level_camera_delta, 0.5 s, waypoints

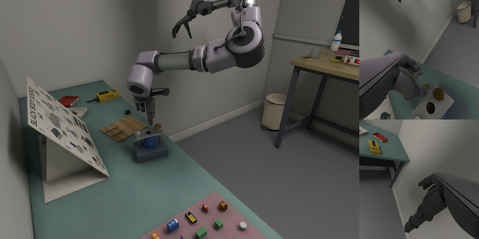R 12 270 1564, 0 100 0, -97 0 25, 96, tips 15 -12 123, 26 105 124, 5 106 125, -16 106 122, -40 102 103. L -124 433 750, 0 100 0, 9 0 -100, 36, tips 15 -21 125, 23 -73 125, 5 -72 126, -11 -40 66, -27 -38 59. Base. Camera 564, -1 51 86, 100 2 0

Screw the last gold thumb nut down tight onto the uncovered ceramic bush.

L483508516501434500501t500500500i500501501m500500500r500500499l500500500 B500500500
